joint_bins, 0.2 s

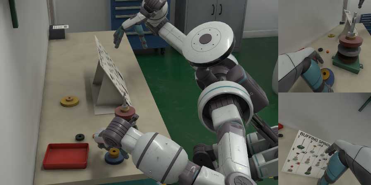R joints 156 43 -56 122 92 -115 75, 590 -119 287, 0 0 -100, 100 0 0, 119, tips 21 -14 152, 30 130 154, 6 130 154. L joints 19 84 44 113 119 -75 -1, 602 429 45, -21 -36 -91, -86 51 0, 68, tips 21 2 153, 21 -118 155, 8 -55 92. Torso joints 128. Camera 388 1635 961, 8 -88 -47, -100 -9 0

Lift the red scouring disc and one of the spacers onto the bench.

128 128 128 128 128 128 128 255 128 128 128 128 128 128 128 128 128 135 137 133 128 135 124 139 147 128 128 128 128 128 128 128 128 128 128
